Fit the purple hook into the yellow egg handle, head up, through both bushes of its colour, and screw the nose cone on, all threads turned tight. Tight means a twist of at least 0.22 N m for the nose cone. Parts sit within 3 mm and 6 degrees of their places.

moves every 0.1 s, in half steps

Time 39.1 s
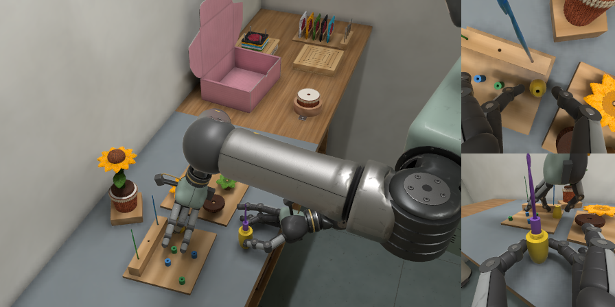C540 R505755476402517487487499599029t500475644i523578645m500522646r477578645e646728463 L460755489462592497504505600044t500532645i523398629m500470647r477397629e489645431

L501514499
Lt500495500m500505500
Lt500495500m500505500
Lt500495500m500505500
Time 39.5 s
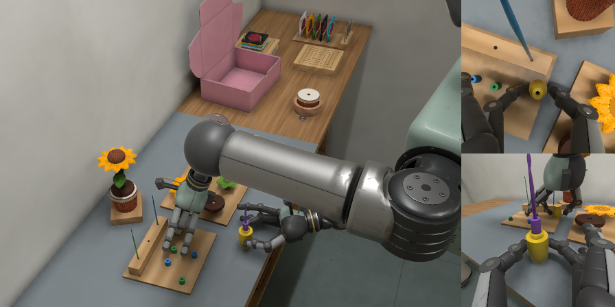C540 R505755476402517487487499599029t500475644i523578645m500522646r477578645e646728463 L460757489462592497504505600033t500527645i523398629m500476647r477397629e489646431

Lt500495500m500505500
Lt500495500m500505500
Lt500499500m500503499
L501492499t500494498i500503503m500511496r500503503
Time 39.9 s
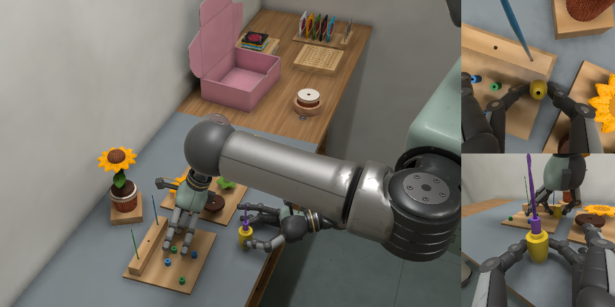C540 R505755476402517487487499599029t500475644i523578645m500522646r477578645e646728463 L460757489462592497504505600027t500524645i523398629m500479647r477397629e489646431

L501484499t500490496i500506505m500518493r500506505
L507470496t500487495i500506505m500519492r500506505
L519456491t500487496i500506505m500519493r500506505
L533442483i500506505r500506505
